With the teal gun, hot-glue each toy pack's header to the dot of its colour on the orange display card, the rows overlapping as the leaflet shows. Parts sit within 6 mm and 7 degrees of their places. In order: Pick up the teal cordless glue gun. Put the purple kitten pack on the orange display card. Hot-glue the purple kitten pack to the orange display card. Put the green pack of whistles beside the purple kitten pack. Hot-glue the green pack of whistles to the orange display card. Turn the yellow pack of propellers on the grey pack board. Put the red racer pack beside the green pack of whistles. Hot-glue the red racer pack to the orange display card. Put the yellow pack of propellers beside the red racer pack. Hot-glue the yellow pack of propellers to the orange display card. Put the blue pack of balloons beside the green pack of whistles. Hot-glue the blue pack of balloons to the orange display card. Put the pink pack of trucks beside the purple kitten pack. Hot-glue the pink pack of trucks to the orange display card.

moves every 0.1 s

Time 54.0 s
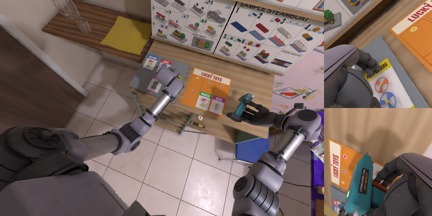C569 R599655315424503565508600505044t514522624i523580626m505581625r487574622l466575609e570625227 L518684363500600500463500407084t515503624i525404625m505404625r489460566l473463559e465651274

L500497500
L500492500
L501486500
L501481501
L500479501
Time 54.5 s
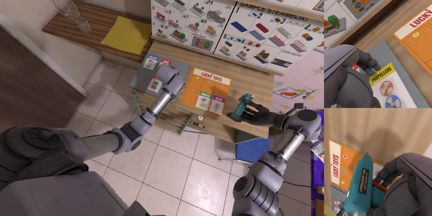C569 R599655315424503565508600505044t514522624i523580626m505581625r487574622l466575609e570625227 L518678363500600501463501407084t515503624i525404625m505404625r489460566l473463559e466650274

L500480500
L500483500
L501490500
hold
L500500500
hold
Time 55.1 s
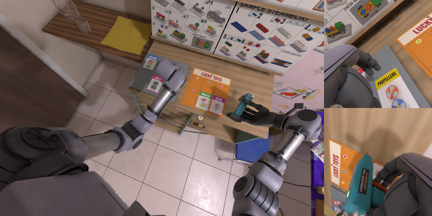C569 R599655315424503565508600505044t514522624i523580626m505581625r487574622l466575609e570625227 L518672363500600500463500407084t515503624i525404625m505404625r489460566l473463559e468649276

B501500500
B508504500
B518510500
B525514500
B521512501
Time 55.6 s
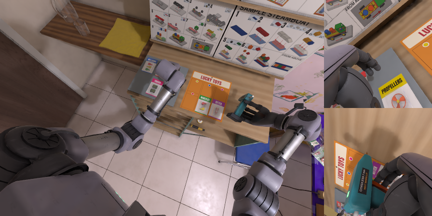C569 R599655315424503565508600505044t514522624i523580626m505581625r487574622l466575609e570625225 L518672363500600501463501407084t515503624i525404625m505404625r489460566l473463559e467650274

hold
L499503495499500500500
hold
L500500500
hold
